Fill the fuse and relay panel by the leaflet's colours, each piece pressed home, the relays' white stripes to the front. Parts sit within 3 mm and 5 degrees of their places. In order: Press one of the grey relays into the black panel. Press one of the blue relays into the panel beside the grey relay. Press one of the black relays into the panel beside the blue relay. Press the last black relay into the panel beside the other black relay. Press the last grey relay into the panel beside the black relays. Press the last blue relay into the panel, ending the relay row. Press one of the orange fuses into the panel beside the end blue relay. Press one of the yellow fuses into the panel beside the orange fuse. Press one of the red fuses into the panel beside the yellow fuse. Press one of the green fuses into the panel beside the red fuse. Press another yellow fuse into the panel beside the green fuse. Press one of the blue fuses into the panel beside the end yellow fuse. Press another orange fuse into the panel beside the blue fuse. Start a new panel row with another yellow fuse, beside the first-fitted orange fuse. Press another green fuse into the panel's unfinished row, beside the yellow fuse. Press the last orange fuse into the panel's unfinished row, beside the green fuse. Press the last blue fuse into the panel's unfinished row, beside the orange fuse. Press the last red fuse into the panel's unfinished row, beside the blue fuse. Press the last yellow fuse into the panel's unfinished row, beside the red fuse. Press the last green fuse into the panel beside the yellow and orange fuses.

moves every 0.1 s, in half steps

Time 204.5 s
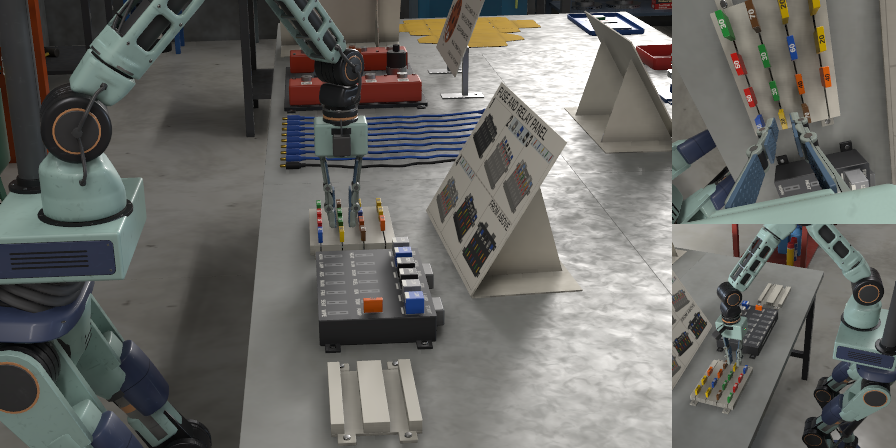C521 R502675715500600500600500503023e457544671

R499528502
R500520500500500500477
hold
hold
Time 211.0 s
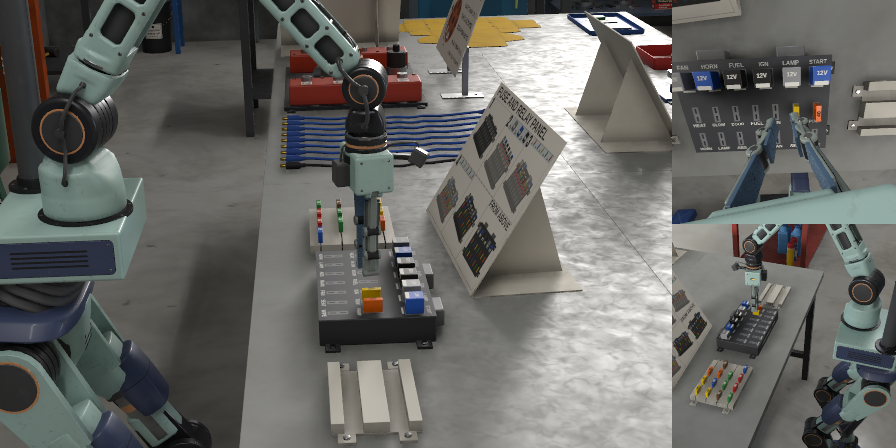C521 R511664639501600500528500404023e446534645

R480498594500462500500
R480502594501462503500
R479504596501462503500
R479504596500462500500
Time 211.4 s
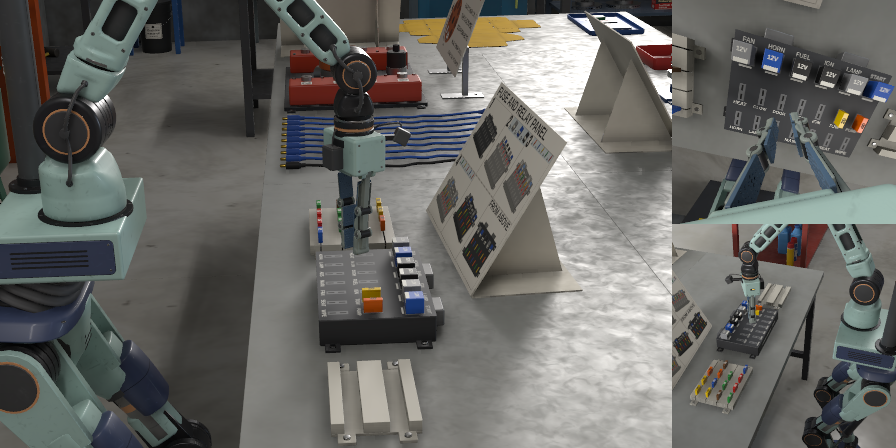C521 R506664660500600500555500417023e444532651

R479502596500462500500
R479502596502460501500
R479504596502460501500
R480504594500462500500
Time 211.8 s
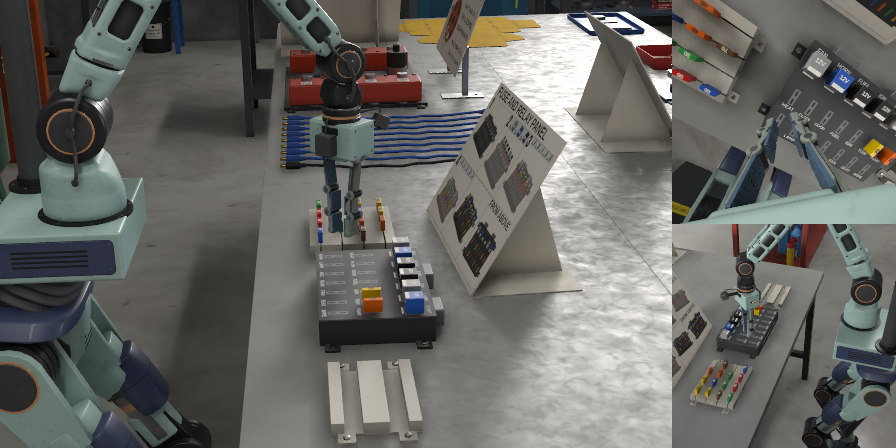C521 R501665682500600499577500437023e444533658

R479502596501462498500
R478504598502462501500
R479504596502462501500
R482506595502462501500
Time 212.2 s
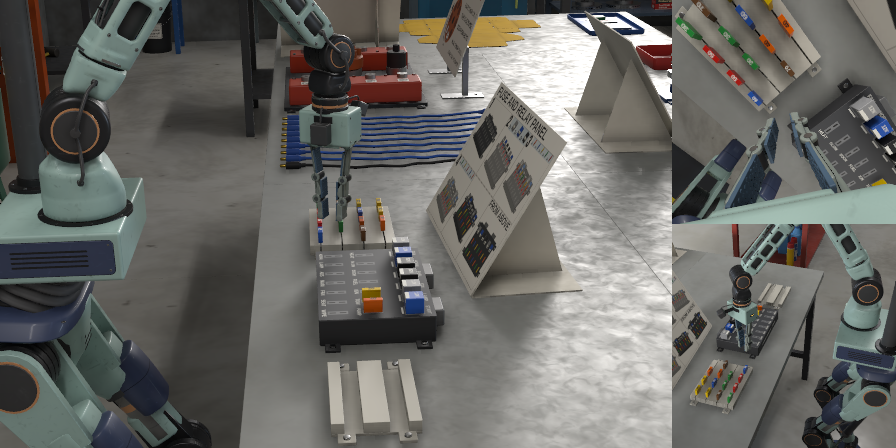C521 R497665703500600499592500461023e446535665

R477510595502462501500
R479520591501462498500
R483528580501462498500
R488530559502466501500
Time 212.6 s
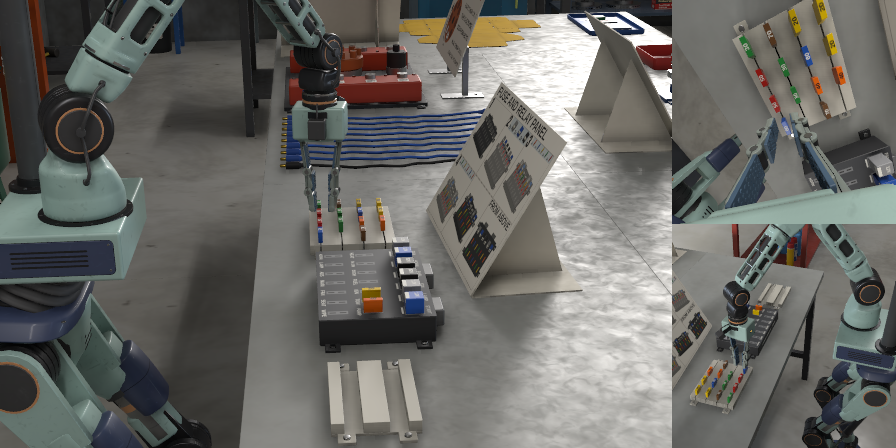C521 R492669723500600499599500490023e450540674

R493526533502474501500
R498514512503486499500
hold
R500500500500500500500
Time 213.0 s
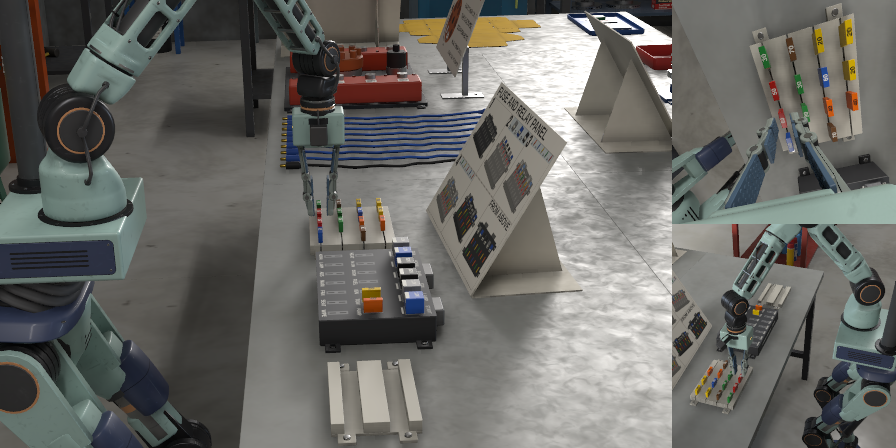C521 R492673727500600500600500502023e453542676

R500500500
hold
R499504497
R498520499
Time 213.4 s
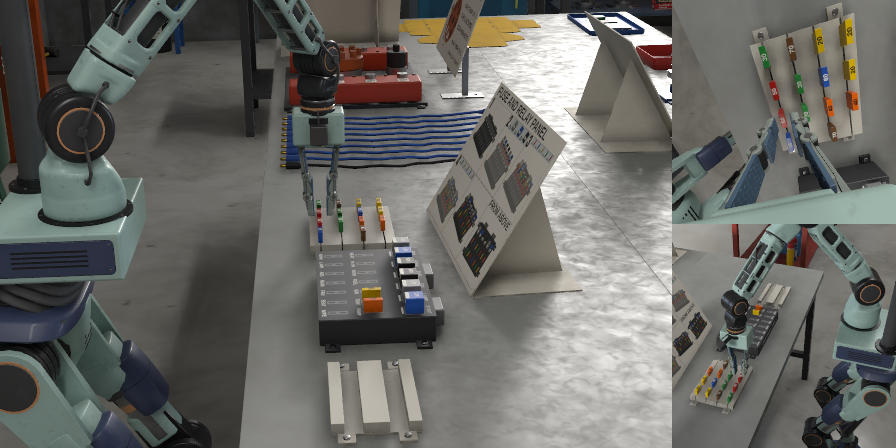C521 R492673727500600500600500502023e453543677

R498530499
R498530499
R498520499500500500477
R498510499
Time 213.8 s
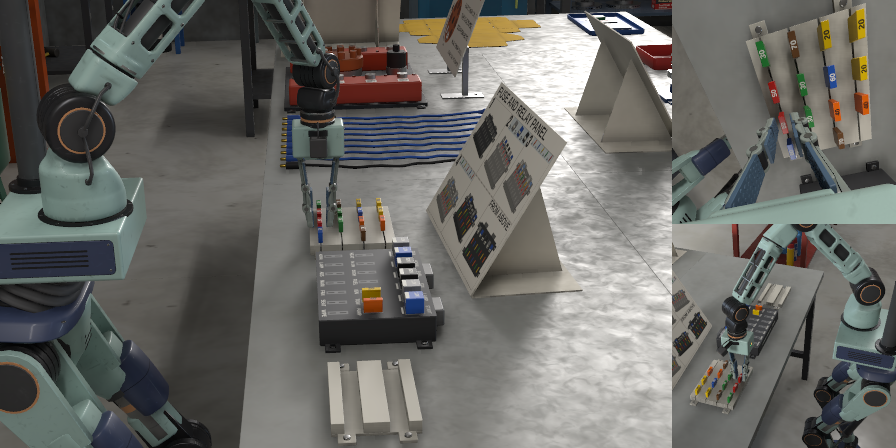C521 R491679727500600500600500502023e455545679

hold
hold
hold
hold
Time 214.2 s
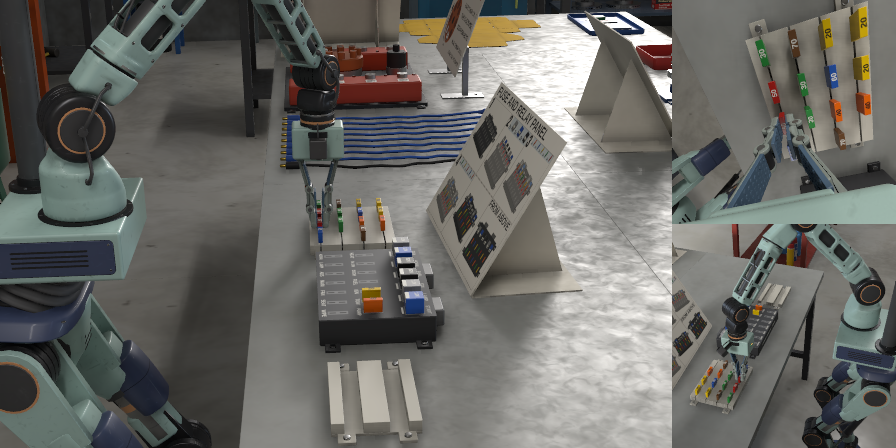C521 R491679727500600500600500502008e455545679

hold
R500478500
R500454500501502498500
R501432498500514500500
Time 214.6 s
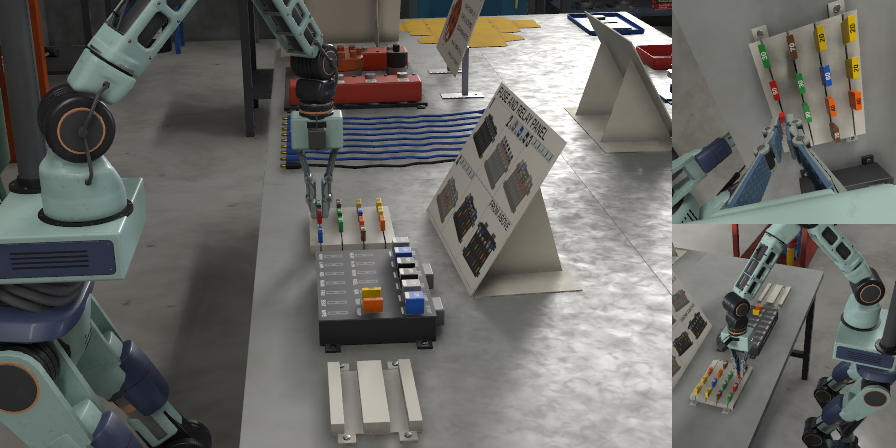C521 R491675727500600500600500501008e453543677

R502424492500526500500
R509432471499534502500
R514448446499538502500
R521470429499538502500
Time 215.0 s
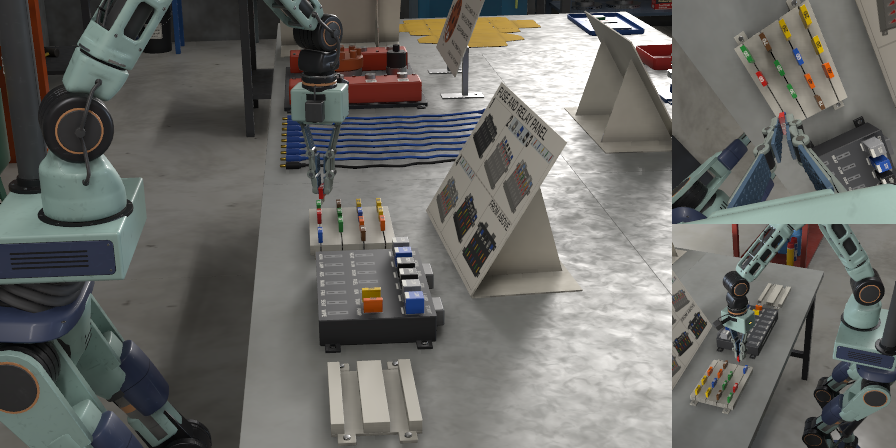C521 R494659719500600500597500474008e445535671

R521490420500538500500
R524502415500538500500
R524502415500538500500
R524502415497538501500
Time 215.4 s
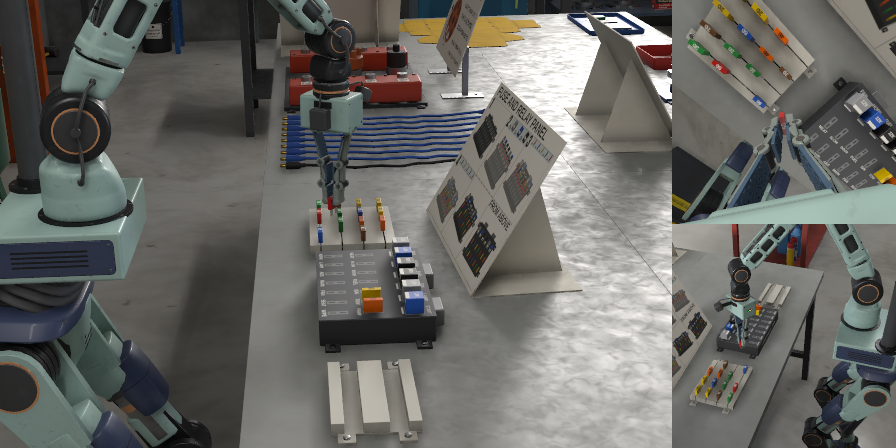C521 R499659700500600501585500447008e442532664

R524502415497538501500
R524502415498540499500
R524502415500538500500
R525502413500538500500
